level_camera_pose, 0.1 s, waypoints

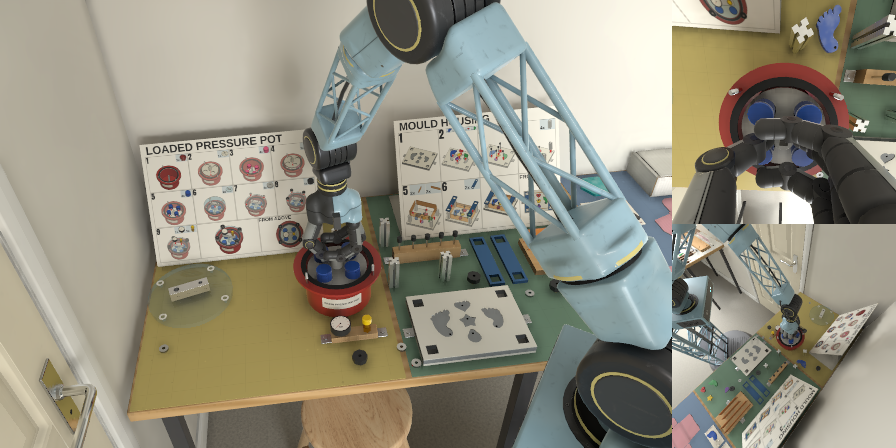R -34 846 927, 1 100 0, 99 0 12, 20, tips 0 -23 176, 30 -20 143, 0 20 179, -30 -20 143. Camera 974, -3 64 77, 100 4 0
R491712482501600500599500512020t500500500i500500500m500500500r500500500

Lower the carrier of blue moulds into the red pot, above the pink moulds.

R491715482501600500599499513005t500508497i500500499m500487495
